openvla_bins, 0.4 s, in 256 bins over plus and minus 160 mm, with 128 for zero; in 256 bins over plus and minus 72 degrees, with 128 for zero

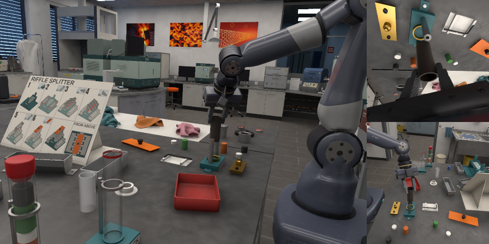R 111 -9 867, -11 73 68, -99 -2 -14, 35. Base. Camera 341, 5 -97 -22

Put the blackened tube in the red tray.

119 108 91 129 110 124 58 128 128 128
